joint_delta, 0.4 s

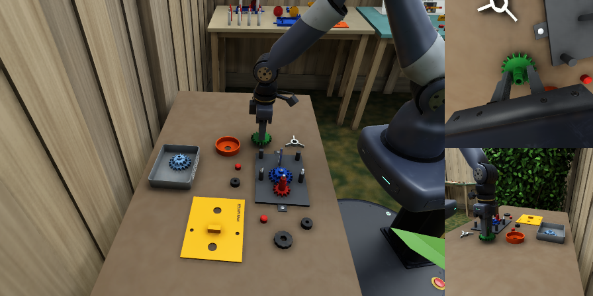R joints 26 45 96 0 39 -12, 442 -187 41, 0 0 -100, 24 97 0, 32. Torso joints 449. Base. Camera 671 557 617, -10 -76 -64, -99 14 -2

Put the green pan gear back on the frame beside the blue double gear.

R501502501500497499500 B500500500
